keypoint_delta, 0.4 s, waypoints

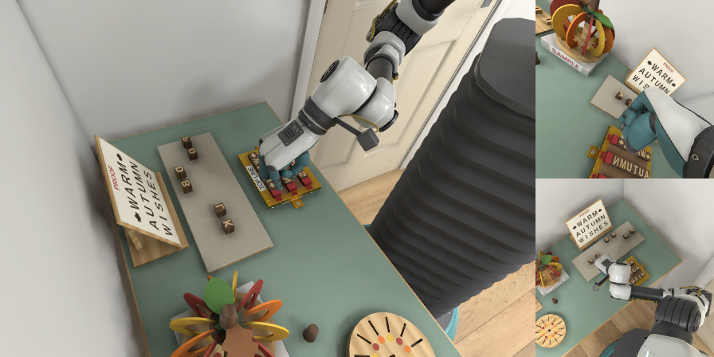R 62 493 386, 0 100 0, -90 0 -44, 0, tips 21 44 80, 17 48 125, 6 44 74, -10 40 66, -22 39 60. Base. Camera 597, 6 78 63, 100 -8 0

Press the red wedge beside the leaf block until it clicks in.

R499400395502500500502500500t500500500i500500501m500500500r500500500l500500500 B500500500
